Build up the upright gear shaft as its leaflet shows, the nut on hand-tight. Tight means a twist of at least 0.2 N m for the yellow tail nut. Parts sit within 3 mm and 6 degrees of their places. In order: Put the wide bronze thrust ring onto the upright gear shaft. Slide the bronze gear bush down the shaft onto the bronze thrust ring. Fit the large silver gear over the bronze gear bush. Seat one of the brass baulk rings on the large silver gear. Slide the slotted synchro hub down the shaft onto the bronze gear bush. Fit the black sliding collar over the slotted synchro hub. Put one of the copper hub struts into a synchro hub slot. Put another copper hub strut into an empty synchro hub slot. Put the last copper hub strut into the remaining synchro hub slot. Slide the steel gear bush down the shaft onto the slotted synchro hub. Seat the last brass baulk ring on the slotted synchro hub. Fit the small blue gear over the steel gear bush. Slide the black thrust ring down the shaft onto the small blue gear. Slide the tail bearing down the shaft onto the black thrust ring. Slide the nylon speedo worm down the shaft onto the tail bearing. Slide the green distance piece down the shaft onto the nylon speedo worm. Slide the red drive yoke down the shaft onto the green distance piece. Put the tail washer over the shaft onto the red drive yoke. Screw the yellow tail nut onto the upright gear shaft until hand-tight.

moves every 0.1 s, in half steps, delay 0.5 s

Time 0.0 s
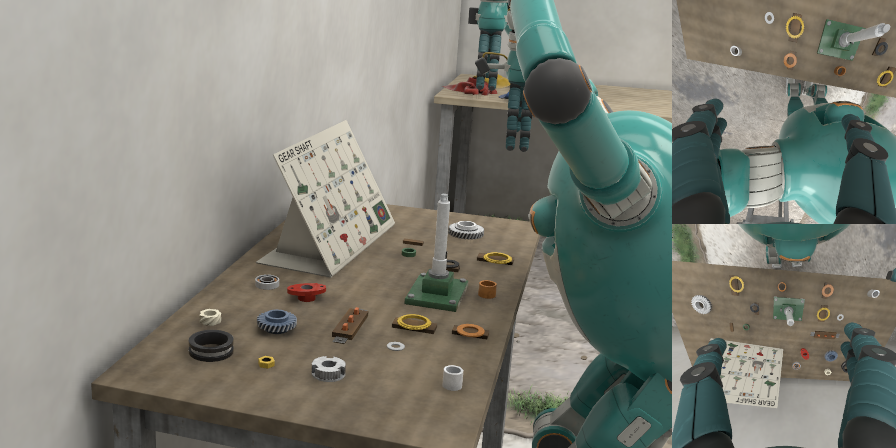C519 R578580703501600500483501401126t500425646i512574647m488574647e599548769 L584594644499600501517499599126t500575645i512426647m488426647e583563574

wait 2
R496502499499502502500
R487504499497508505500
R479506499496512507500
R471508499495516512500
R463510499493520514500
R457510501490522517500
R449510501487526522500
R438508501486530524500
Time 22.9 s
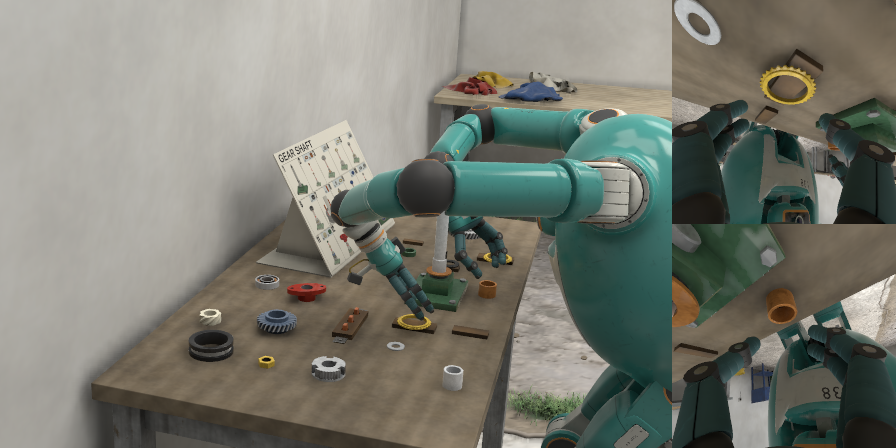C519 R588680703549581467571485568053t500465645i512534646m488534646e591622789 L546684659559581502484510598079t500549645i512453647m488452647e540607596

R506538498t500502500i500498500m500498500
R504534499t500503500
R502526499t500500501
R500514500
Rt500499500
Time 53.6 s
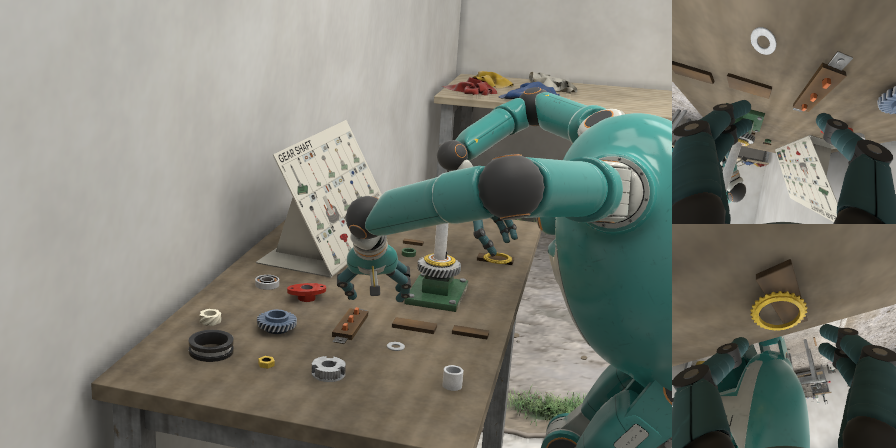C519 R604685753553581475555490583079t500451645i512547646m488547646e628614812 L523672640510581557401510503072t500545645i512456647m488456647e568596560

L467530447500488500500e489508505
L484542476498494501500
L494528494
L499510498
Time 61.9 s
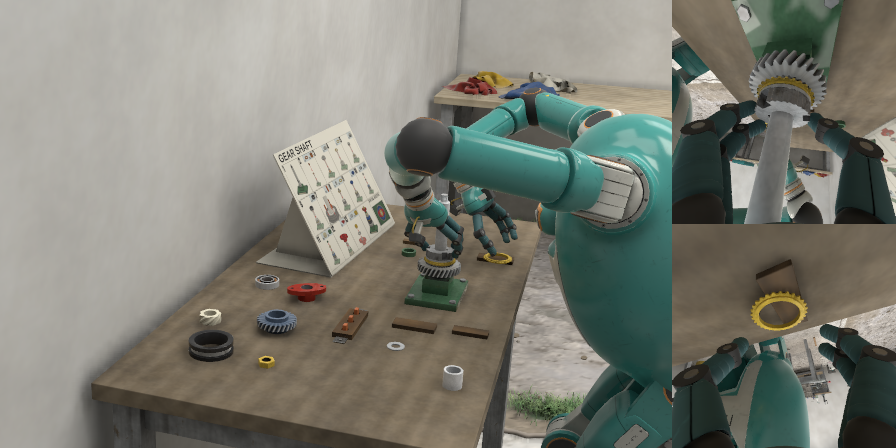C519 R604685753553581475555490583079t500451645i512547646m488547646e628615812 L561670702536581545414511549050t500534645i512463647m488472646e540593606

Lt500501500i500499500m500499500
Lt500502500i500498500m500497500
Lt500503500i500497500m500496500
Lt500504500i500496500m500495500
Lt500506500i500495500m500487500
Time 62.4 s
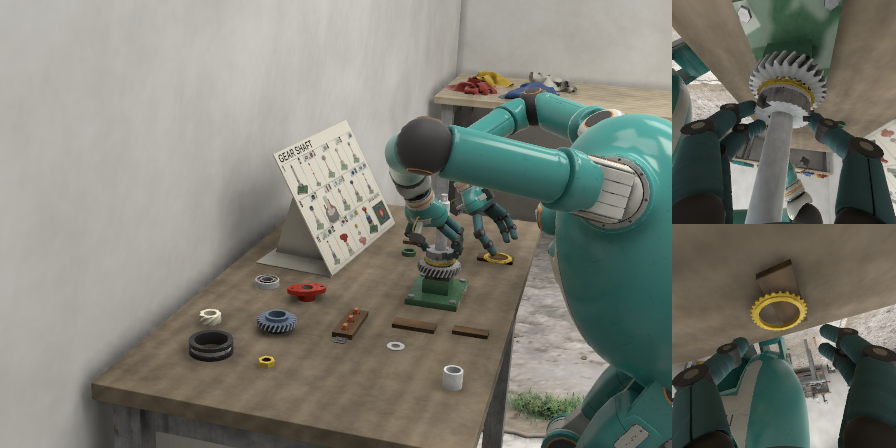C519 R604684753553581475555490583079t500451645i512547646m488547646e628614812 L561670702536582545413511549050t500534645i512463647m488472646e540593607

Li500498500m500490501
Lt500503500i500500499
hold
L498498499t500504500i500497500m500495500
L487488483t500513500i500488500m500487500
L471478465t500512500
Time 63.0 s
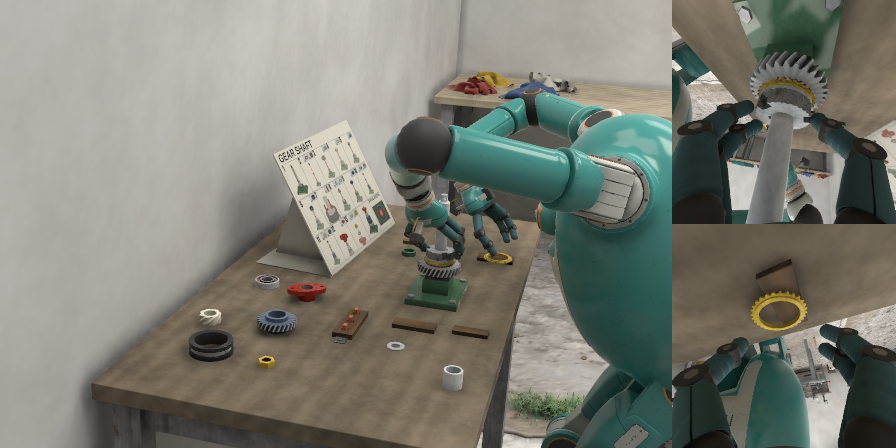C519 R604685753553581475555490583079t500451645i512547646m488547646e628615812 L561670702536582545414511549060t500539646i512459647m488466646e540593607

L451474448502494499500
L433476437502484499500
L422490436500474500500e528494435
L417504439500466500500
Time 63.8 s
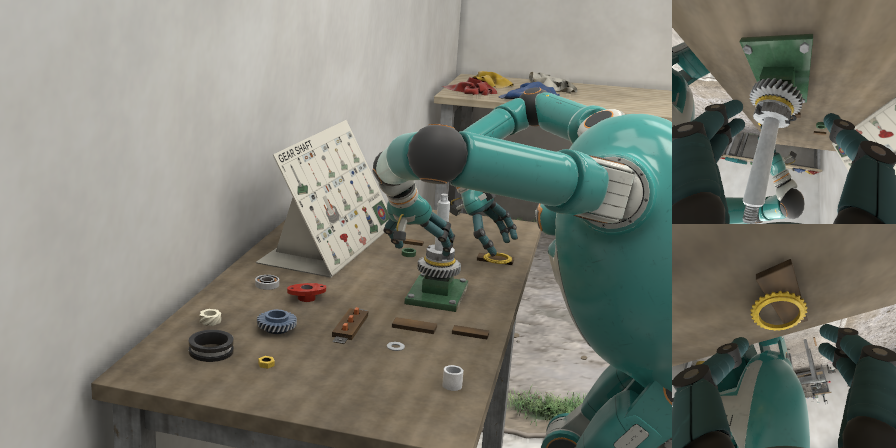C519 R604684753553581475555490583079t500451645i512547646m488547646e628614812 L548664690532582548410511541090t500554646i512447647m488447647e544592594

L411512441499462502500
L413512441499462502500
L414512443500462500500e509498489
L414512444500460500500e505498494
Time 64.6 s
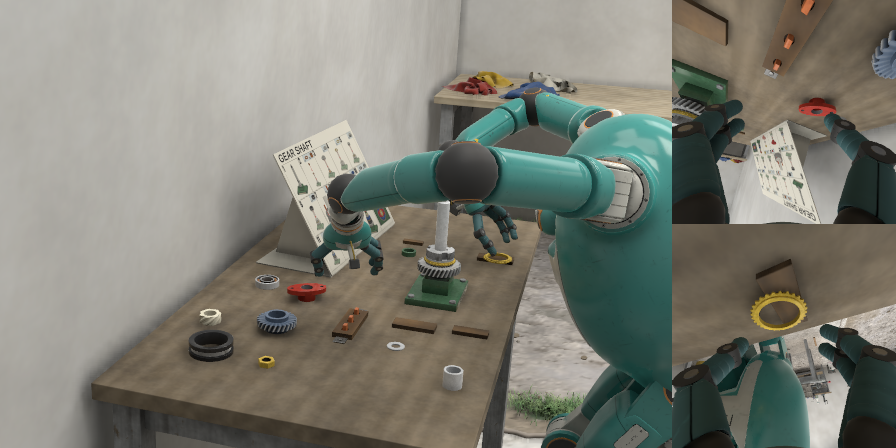C519 R604684753553581475555490583079t500451645i512547646m488547646e628615813 L509669664500582558402510486090t500554646i512447646m488447647e553595576

L412512443498460501500
L412510443498460501500
L414512443499462502500
L414514444501462502500
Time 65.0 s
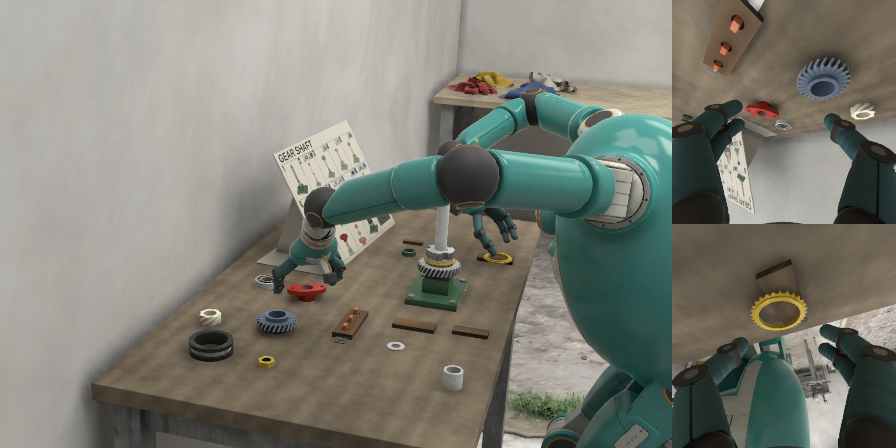C519 R604685753553581475555490583079t500451645i512547646m488547646e628614812 L488672651483581556410510458090t500554646i512447646m488447647e553596575

L417514448501462502500
L425518454499468502500
L449532469498478501500
L477542486500488500500
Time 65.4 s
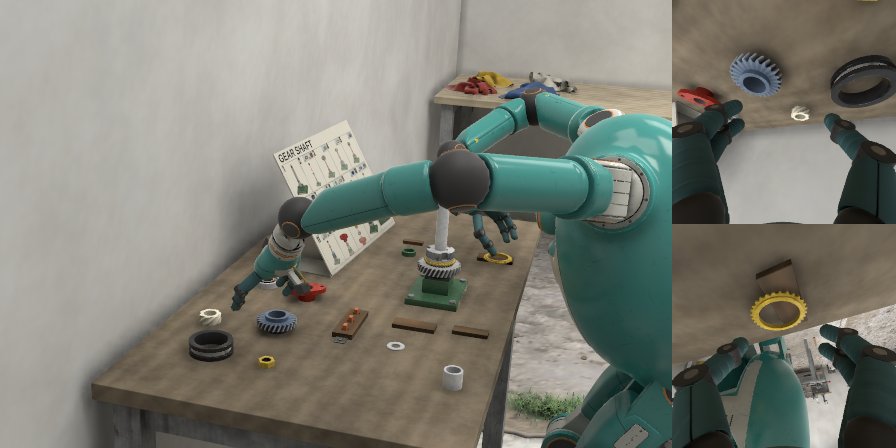C519 R604685753553581475555490583079t500451645i512547646m488547646e628614812 L469674638467581548426509433090t500554646i512447646m488447647e551598578

L492528494
hold
L501500502
hold
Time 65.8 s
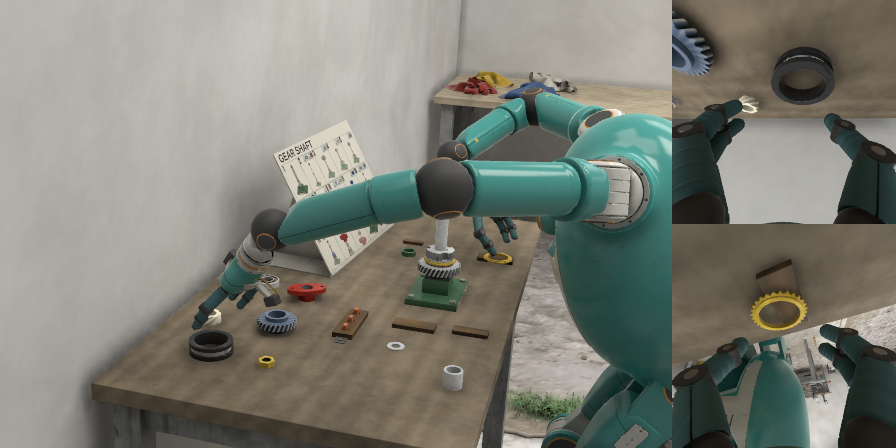C519 R604684753553581475555490583079t500451645i512547646m488547646e628614812 L451678627455581538445509417090t500554646i512447646m488447647e546604584

L500502500t500503500i500497500m500497500
L499518498
L497534497501500502500t500501500i500499500m500499500
L497540497
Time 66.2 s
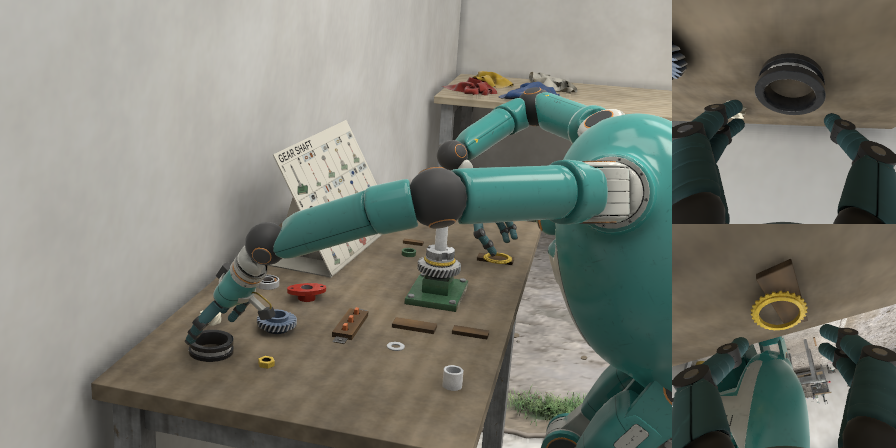C519 R604684753553581475555490583079t500451645i512547646m488547646e628614812 L450683626454581537448509415090t500554646i512447646m488447647e544608587

L499534498
L500520500
L499506498
hold
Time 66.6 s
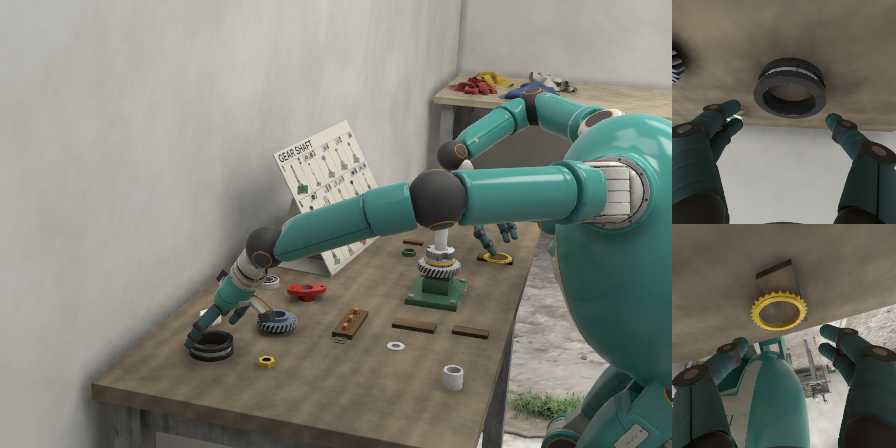C519 R604684753553581475555490583079t500451645i512547646m488547646e628614812 L450686626454581537448509415095t500557646i512445647m488445647e544609587

Lt500495500i500504500m500503500
Lt500487500i500512500m500511500
Li500512500
Li500511500m500511500
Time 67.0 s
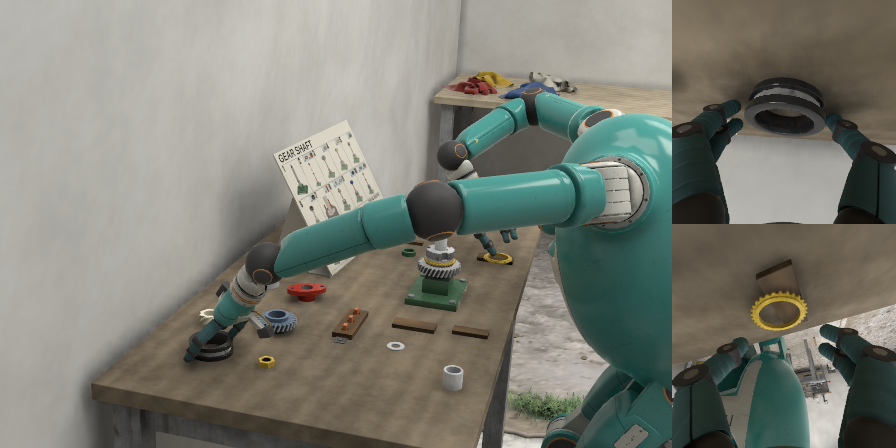C519 R604685753553581475555490583079t500451645i512547646m488547646e628614812 L449692625453580537448509415094t500556646i512445647m488445647e543614588

L501500502t500507500i500501500m500504500
Lt500502500i500504500m500502500
Lt500495500i500507500m500505500
Lt500488500i500511500m500509500
hold
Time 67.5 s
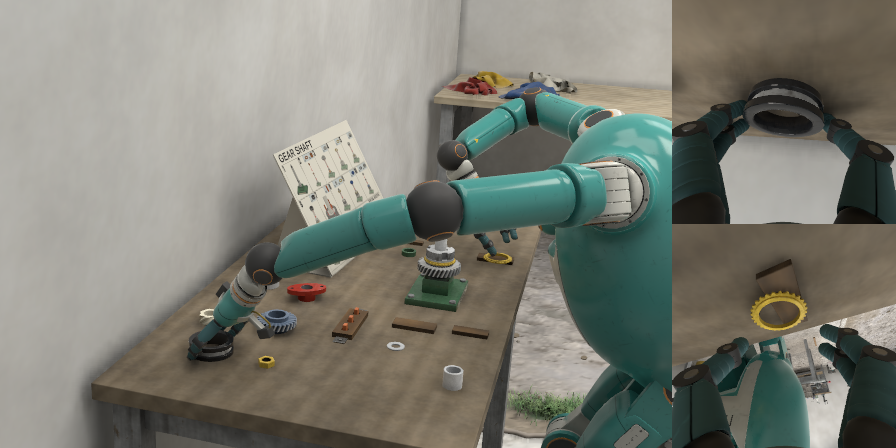C519 R604685753553581475555490583079t500451645i512547646m488547646e628614812 L449692625453580537448509415076t500547646i512454646m488453647e543614588

Lt500486499i500514499m500512499
hold
Lm500512499
Lt500486499
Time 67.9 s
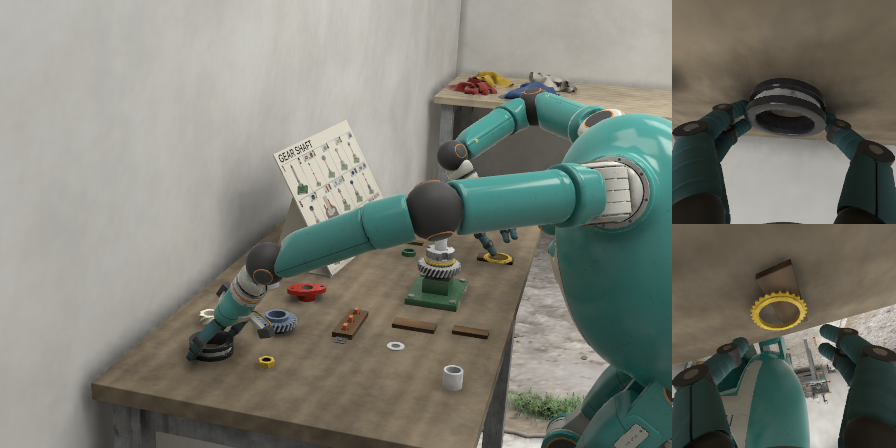C519 R604685753553581475555490583079t500451645i512547646m488547646e628614812 L449692626453580537448509415076t500549646i512456647m488456647e543614588

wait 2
L502478499
L506456505500502500500
L525436520501510502500
L552434534500520500500e522436470
L570438544500526500500
L576446552500528500500
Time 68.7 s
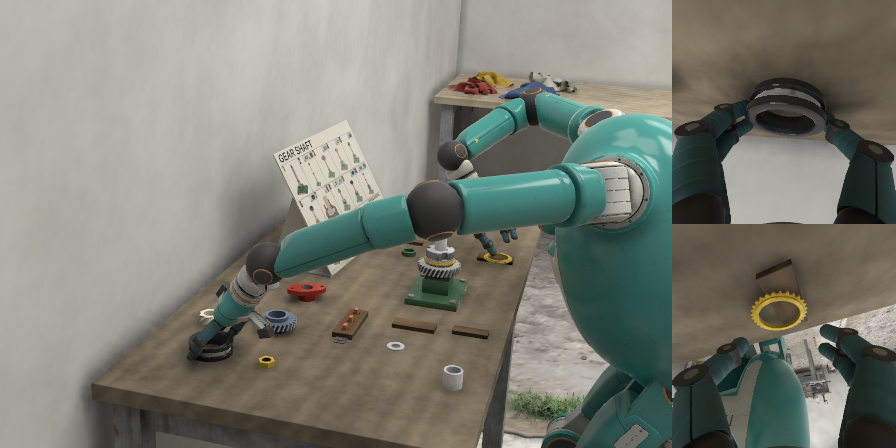C519 R604684753553581475555490583079t500451645i512547646m488547646e628614812 L449692625453580537448509415074t500548646i512457647m488457647e543614588

L579452555499528498500
L581452555499530498500
L581452555502530499500
L581450555502530499500
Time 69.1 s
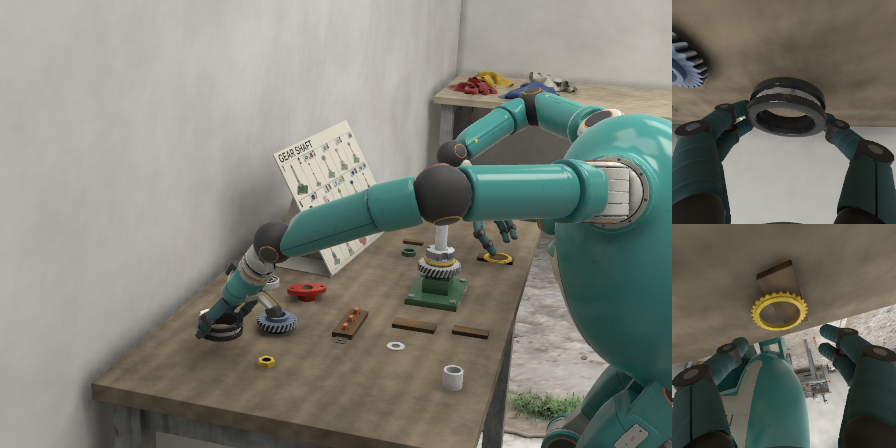C519 R604684753553581475555490583079t500451645i512547646m488547646e628614812 L455681629456580540442509419073t500548646i512458647m488457647e546604583

R500500500 L579450555499530498500
L579452555499530498500
L579452555500530500500
L579452555500530500500
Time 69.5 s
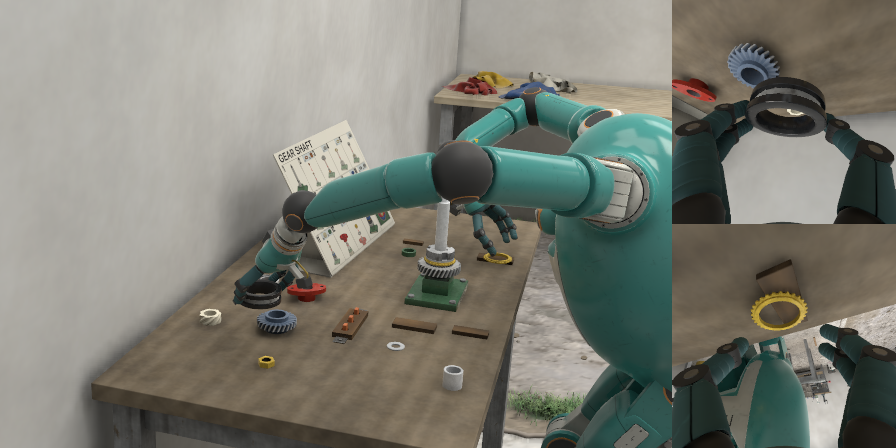C519 R604685753553581475555490583079t500451645i512547646m488547646e628614812 L473670641466581548426508434073t500548646i512458647m488457647e552594577

L579452555501530498500
L579452553501530498500
L579452553500530500500e503476510
L579452555500530500500
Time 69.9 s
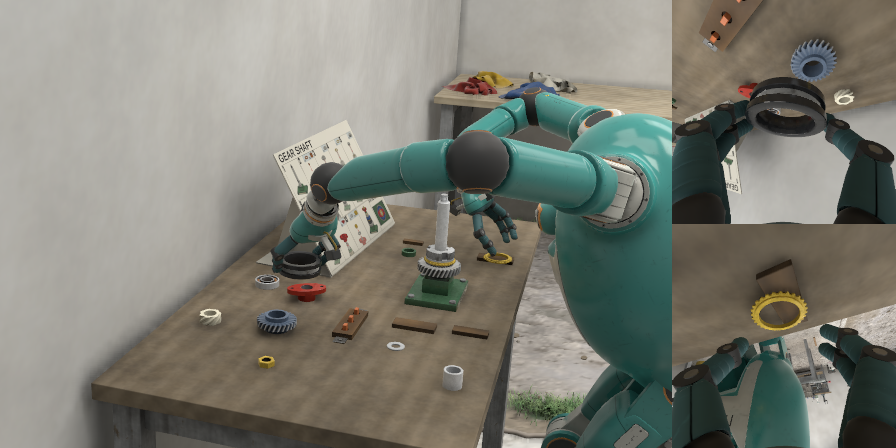C519 R604685753553581475555490583079t500451645i512547646m488547646e628614812 L491659653478581555413509452073t500548646i512458647m488457647e557590573

L579452555500530500500
L578452556500528500500
L579452555499530498500
L579454555499530498500
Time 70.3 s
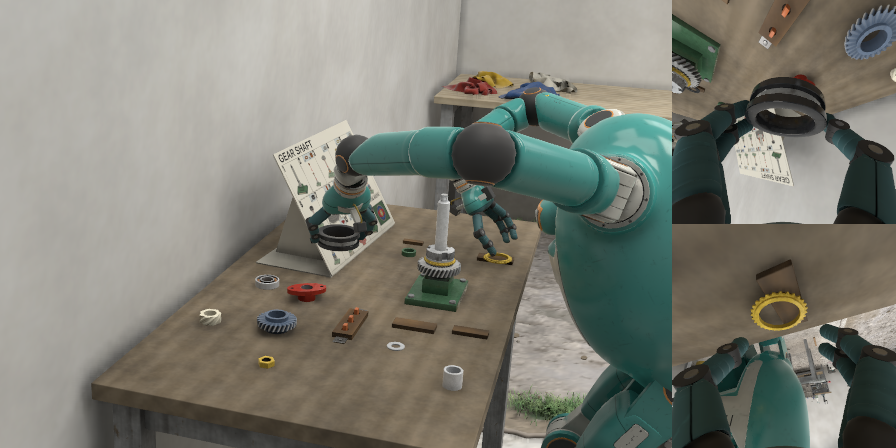C519 R604685753553581475555490583079t500451645i512547646m488547646e628614812 L509649666491581558404509473073t500548646i512458647m488457647e558586573

L582458557502526499500
L584468558502522499500e490470543
L584482558500516500500
L582494557500510500500
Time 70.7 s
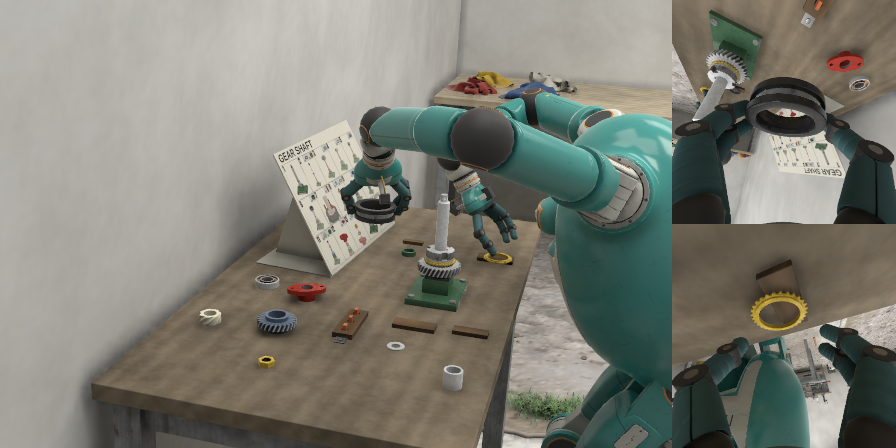C519 R604685753553581475555490583079t500451645i512547646m488547646e628614812 L527639678503581559400508494073t500548646i512458647m488457647e558581577

L569502548500506500500
L550504535
L526504517
hold
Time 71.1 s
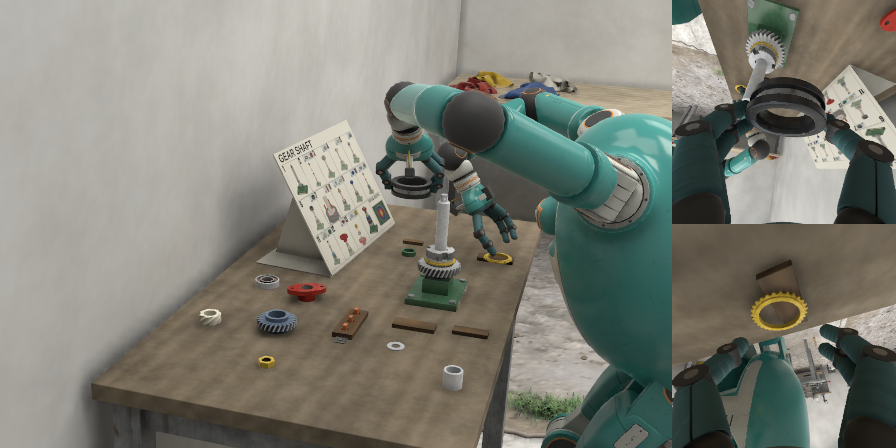C519 R604684753553581475555490583079t500451645i512547646m488547646e628614812 L545630691515581557401508515073t500548646i512458647m488457647e555576585

L499498498
hold
L500500500
L500512500
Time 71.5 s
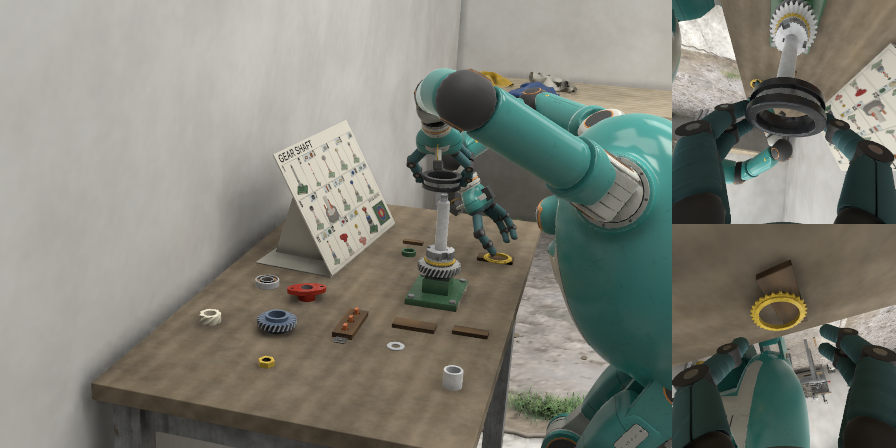C519 R604685753553581475555490583079t500451645i512547646m488547646e628614812 L561631701518581555402508520073t500548646i512458647m488457647e553571595

L499524498
L499530498
L499530498498500501500
L500528500
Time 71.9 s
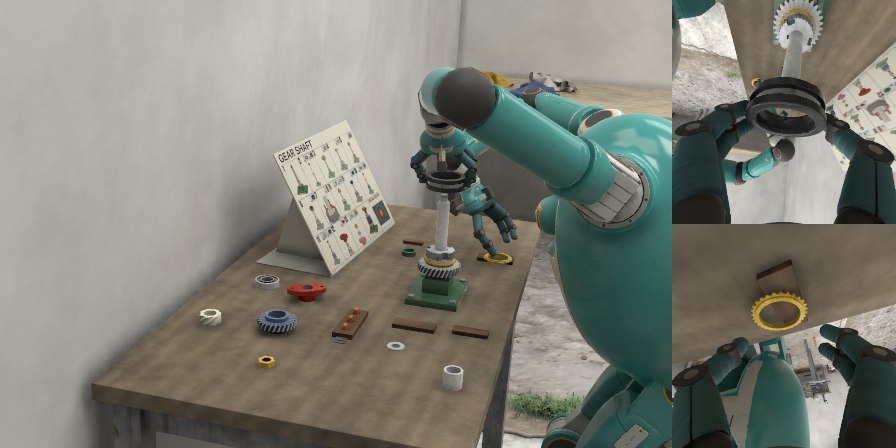C519 R604685753553581475555490583079t500451645i512547646m488547646e628614812 L562631702518581556402509520073t500548646i512458647m488457647e553570595

L500526500
L502542499e493506511
L499560498e490508516
L500574500
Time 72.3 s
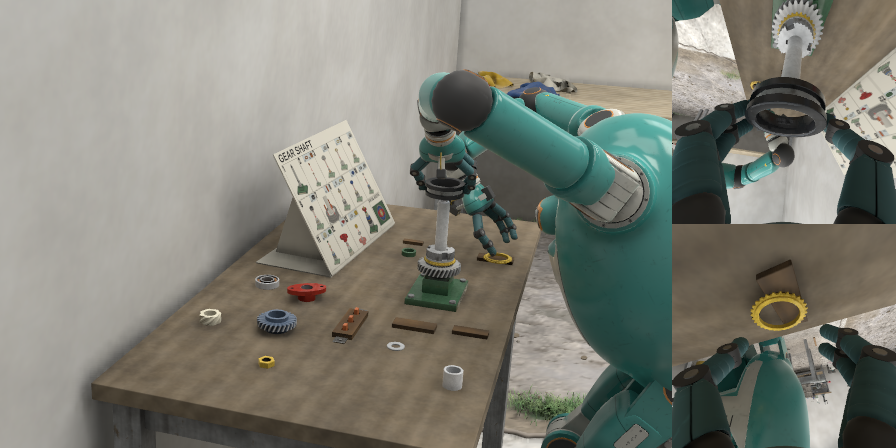C519 R604685753553581475555490583079t500451645i512547646m488547646e628614812 L561636702518581556402509520073t500548646i512458647m488457647e552572596

L500578500
L499568498
L499546498
L502524499
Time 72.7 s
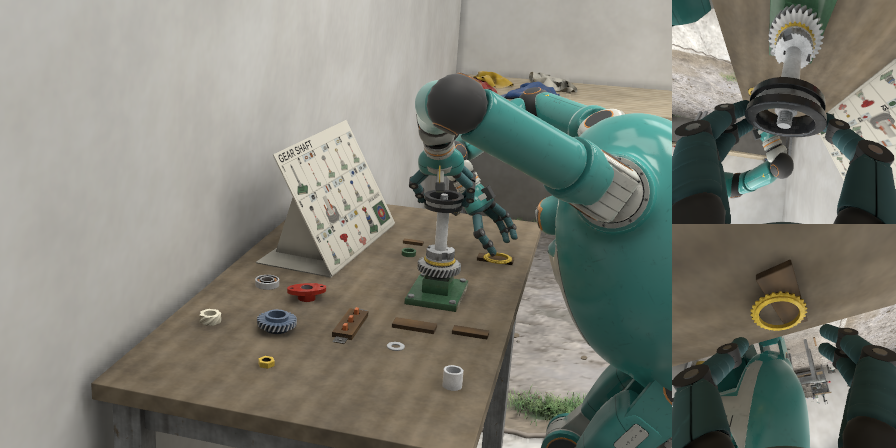C519 R604685753553581475555490583079t500451645i512547646m488547646e628614812 L562643702518582555402509520073t500548646i512458647m488457647e550573598

hold
hold
hold
L499504498
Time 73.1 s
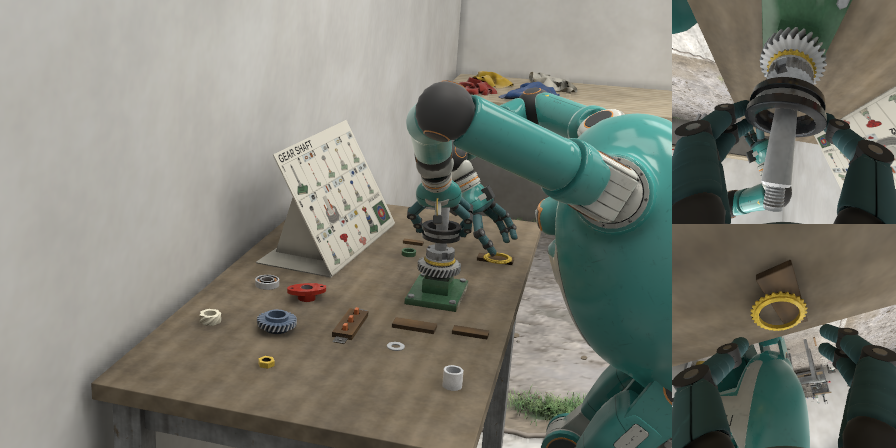C519 R604685753553581475555490583079t500451645i512547646m488547646e628614812 L561660702519581555402509520073t500548646i512458647m488457647e546578603

L500510500499500502500
L500514500
L500514500
L499518498
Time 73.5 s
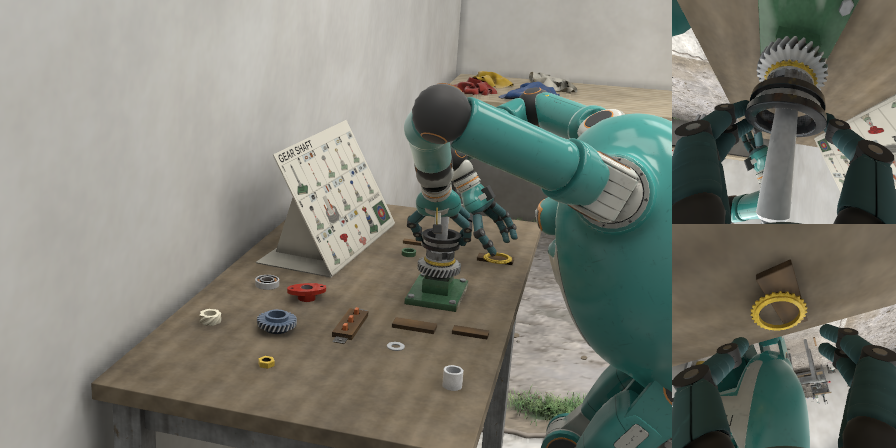C519 R604684753553581475555490583079t500451645i512547646m488547646e628614812 L562663702519581555402509520073t500548646i512458647m488457647e545579604

L500520500
L500520500
L500516500
L500508500
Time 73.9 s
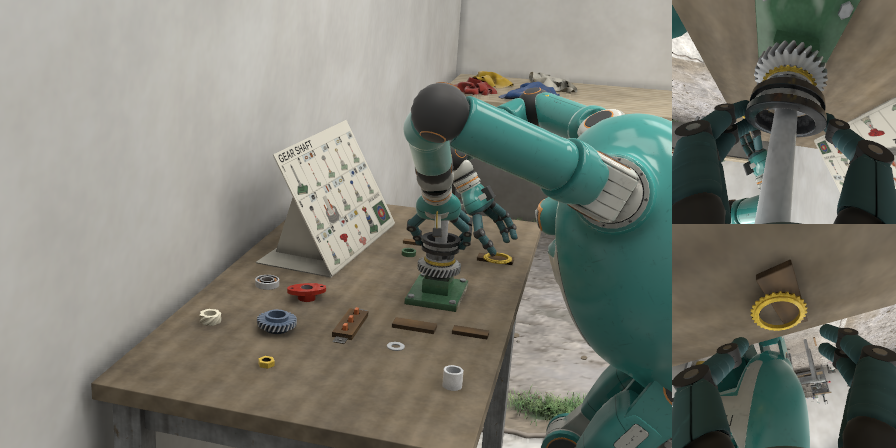C519 R604685753553581475555490583079t500451645i512547646m488547646e628614812 L562666702518582554402508520073t500548646i512458647m488457647e545578606

hold
hold
L500502500t500488500i500511499m500509499
Lt500496502i500500502m500499502
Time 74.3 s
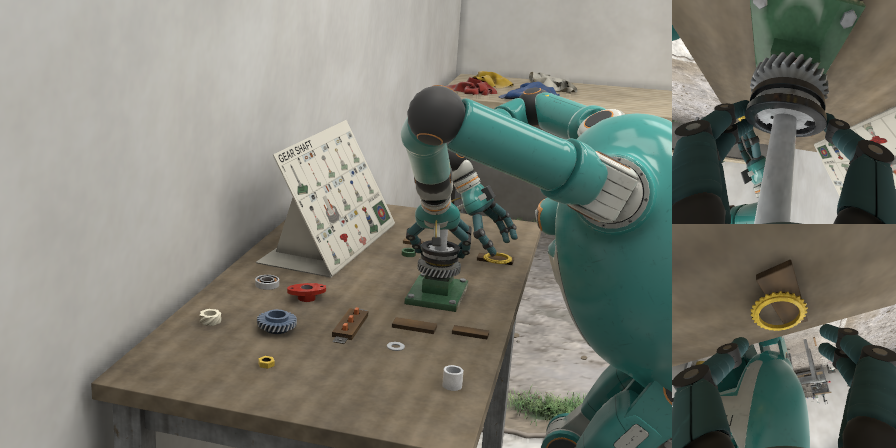C519 R604685753553581475555490583079t500451645i512547646m488547646e628614812 L562670702518582554402508520073t500548646i512458647m488457647e544580608

Lt500513503i500487503m500489502
Lt500524501i500472501m500474501
Li500476499m500472498
Lt500516497
Lt500505498i500491497
Lt500504498
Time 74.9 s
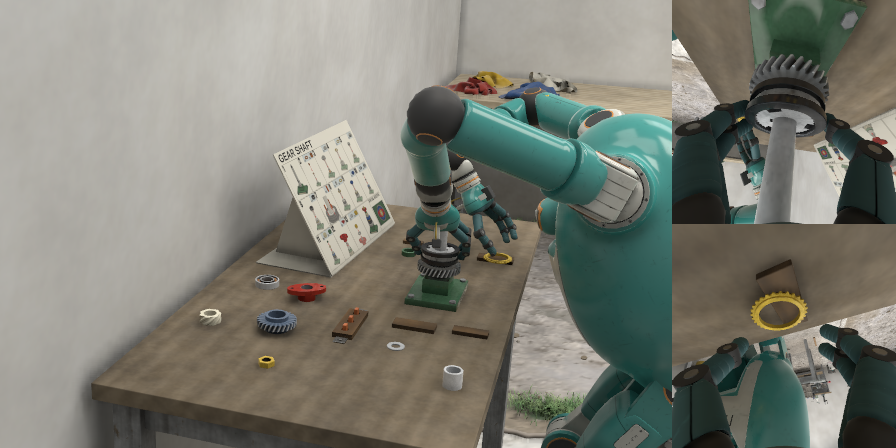C519 R604685753553581475555490583079t500451645i512547646m488547646e628614812 L562671702518582555402508520076t500549646i512456648m488456648e544580609

Li500496499
L498496494
L495490483
L491486471500502500500
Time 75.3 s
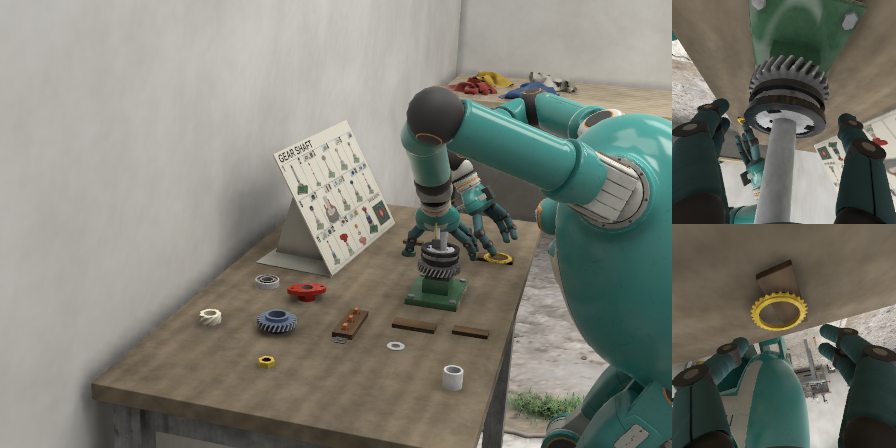C519 R604685753553581475555490583079t500451645i512547646m488547646e628615812 L562671702518582554402508520126t500573647i512431648m488428647e544580609

L488484466500504500500
L483484463498508501500t500490500i500509500m500508500
L480484460498514501500t500487500i500512500m500512500
L476490461496520501500t500488500i500512500m500511500
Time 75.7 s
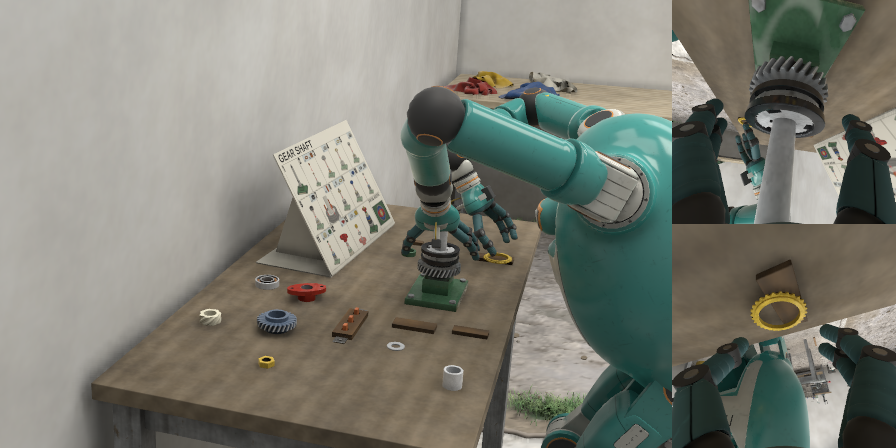C519 R604685753553581475555490583079t500451645i512547646m488547646e628614812 L561671701518582554402508520126t500575645i512426646m488427647e544580608

L473496466494526502500t500491500i500511500m500511500
L472502471495532504500t500493500i500511500m500511500
L472506475495534506500t500494500i500511500m500511500
L470508478495536506500t500494500i500511500m500511500
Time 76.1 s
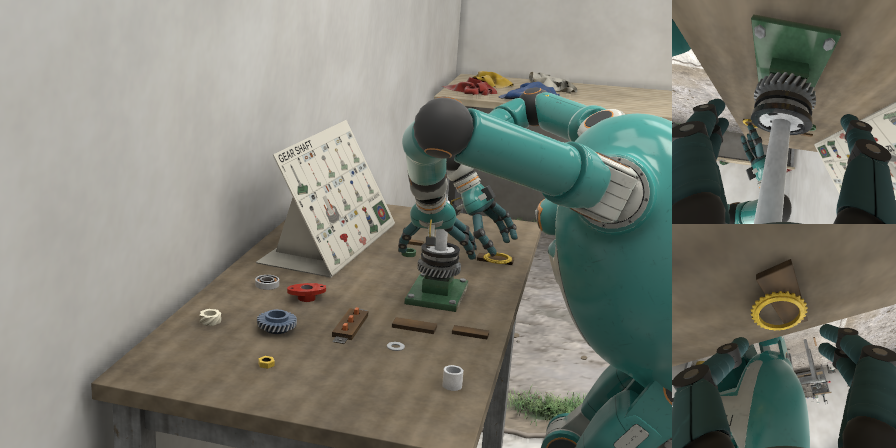C519 R604685753553581475555490583079t500451645i512547646m488547646e628614812 L558667693520583553403508524123t500571646i512431647m488431647e546583598

L473508479494538506500t500494500i500511497m500511498
L473510479494538508500t500493500i500512493m500511494
L471508480496536507500t500492500i500512487m500512488e491504519
L472510477496536507500t500491498i500512487m500512486
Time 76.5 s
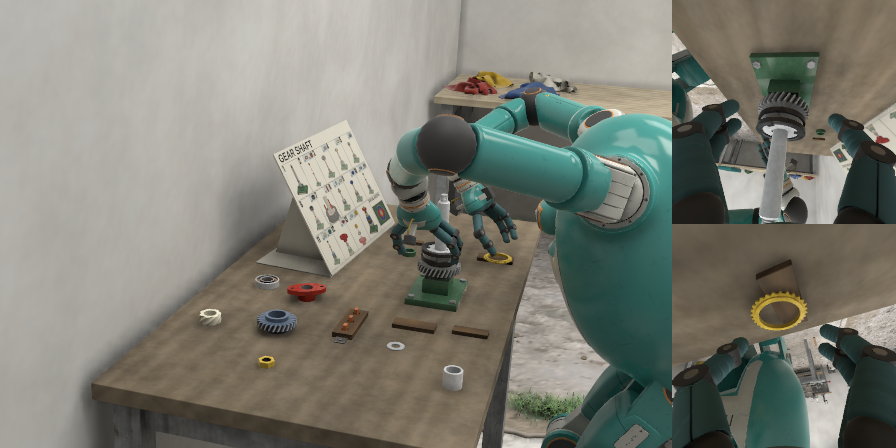C519 R604685753553581475555490583079t500451645i512547646m488547646e628614812 L552667685528585545410507544096t500558646i512445647m488445647e546588591

L473510479496536507500t500491494i500511490m500511489
L472510477496536507500t500491491i500510495m500510494
L471508480498536509500t500490488i500509498m500510498
L473508479498536509500t500489489i500511500m500512500
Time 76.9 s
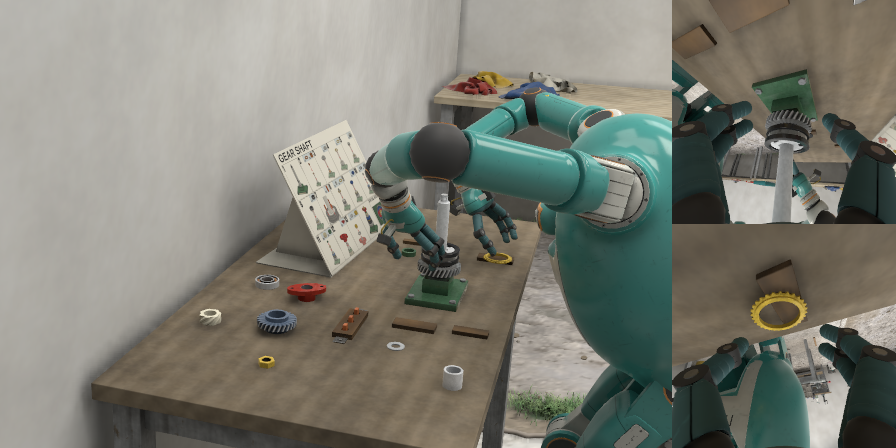C519 R604685753553581475555490583079t500451645i512547646m488547646e628614812 L546669680534588532425505567075t500551646i512460642m488459643e544591593

L474510476498536509500t500490492i500505500m500505500
L472510477498536509500t500493496i500505500m500505500
L472510477500536508500t500494499i500503500m500503500
L473508479500536508500t500495500
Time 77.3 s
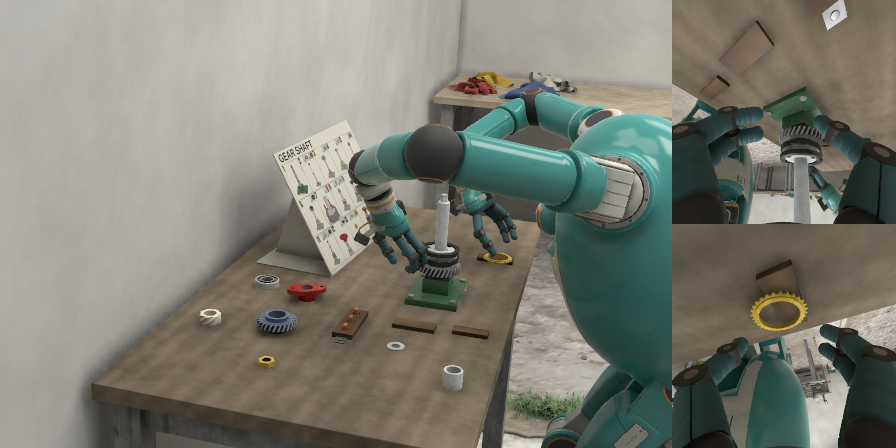C519 R604685753553581475555490583079t500451645i512547646m488547646e628614812 L540671675537591520446503584049t500540639i512473631m488473631e543593596

L472508477500536508500t500493501e499498504
L472510477503536510500t500494500
L475510478503536510500t500495500
L474510476502536508500t500500499i500501499m500501499
